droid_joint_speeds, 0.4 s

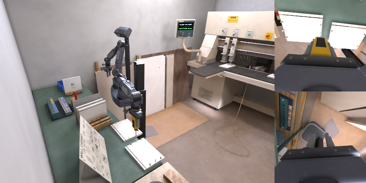R joints 24 -17 -35 132 -26 47 1, 150 -417 158, 0 0 -100, -71 -71 0, 34. L joints 63 40 -55 43 38 88 -82, 121 796 200, 1 0 -100, 30 -95 1, 42. Torso joints 576. Base. Camera 398 1768 946, -26 -86 -43, -96 29 -1

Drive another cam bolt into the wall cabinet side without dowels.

[0.00, 0.00, 0.00, 0.00, 0.00, 0.00, 0.00, 0.69, 0.00, -0.01, 0.00, 0.00, 0.00, 0.00, 0.00, 0.71, 0.001, 0.000, 0.000, 0.000]
